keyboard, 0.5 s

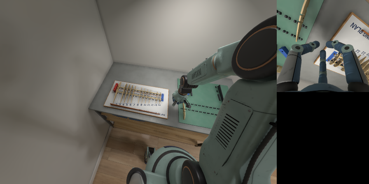R 286 640 317, 5 100 0, -98 5 21, 20, tips 0 -18 147, 15 9 146, -15 9 146. Base. Camera 737, 0 84 54, 100 0 0

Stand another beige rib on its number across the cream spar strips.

> d73 f27 s36 x1
